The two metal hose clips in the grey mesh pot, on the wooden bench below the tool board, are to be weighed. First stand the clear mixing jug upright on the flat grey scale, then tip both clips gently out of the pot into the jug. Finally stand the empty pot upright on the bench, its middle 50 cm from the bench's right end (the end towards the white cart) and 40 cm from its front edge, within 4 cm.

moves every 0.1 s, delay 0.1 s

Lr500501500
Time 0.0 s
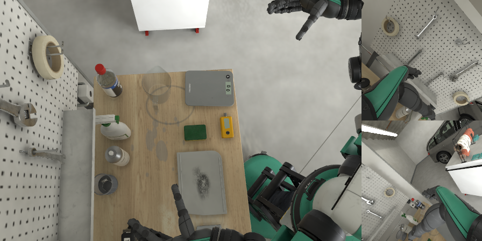C576 R575658361419525447447508584096t515488623i521606624m504606625r487607622l472604602e668718354 L489652241440518578578492562096t515512623i521394624m504394625r487393622l472396602e526708168

L501504505t500494501i500506501m500506500r500506500l500504502
L501510514498501499500t500489501i500511501m500512500r500512500l500509504
R500500500 L502517524496503499500t500489501i500512501m500512500r500512500
L502522531495504498500t500488500i500512500m500512500r500512500
L502527537493505498500t500488500i500511500m500512500r500512500l501505503
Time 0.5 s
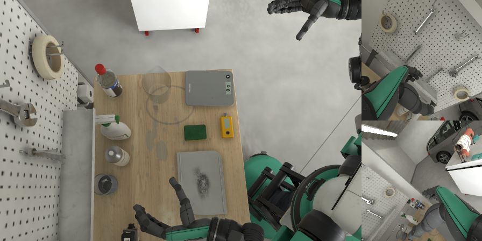C576 R575658361419525447447508584096t515488623i521606624m504606625r487607622l472604602e668718354 L489658247442522578579493561080t515501624i521406626m504405625r488405622l472404606e525709170

L501531542492506497500t500488500i500511500m500512500r500512500l501510503
L500533545491507497500t500487500i500511500m500512500r500512500l500514503
L499534546491507497500t500494500i500507500m500507500r500507500l500511501e494504524
L498534546491507497500t500492500m500502500r500505500l500507500
L496534546491507497500t500501500i500502500m500502500l500501500
